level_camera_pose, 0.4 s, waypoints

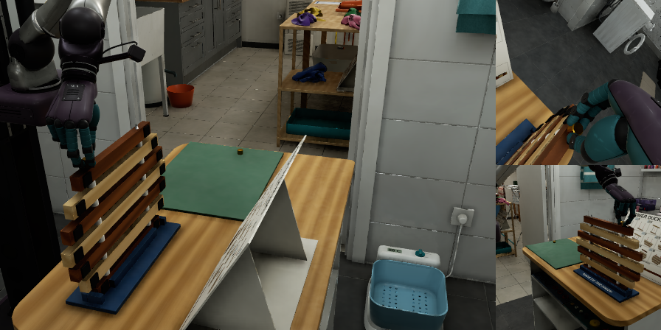R -288 393 836, 0 100 1, -2 1 -100, 7, tips 14 36 124, 24 57 124, 5 60 125, -10 43 56, -22 42 51. Base. Camera 689, 0 44 90, 100 0 0
R428598459500600501498501400007t500500500i500500500m500500500r500500500l500500500 B500500500

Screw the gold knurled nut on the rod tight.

R428598459500600501494501400000t504520492i498493497m500488495l501499501
